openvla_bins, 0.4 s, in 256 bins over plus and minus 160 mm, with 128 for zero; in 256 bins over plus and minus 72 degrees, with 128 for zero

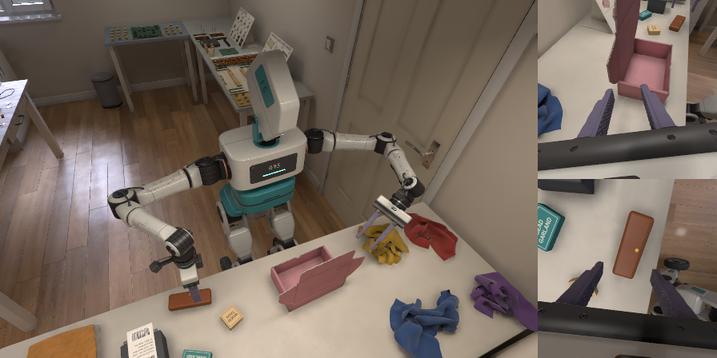R -252 365 984, -1 73 68, -34 -65 68, 85. L 350 226 1046, -64 76 4, -69 -61 39, 48. Base. Camera 1054, 2 -72 -69

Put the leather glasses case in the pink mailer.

110 151 145 129 137 137 169 147 136 99 106 143 153 96 128 128 128
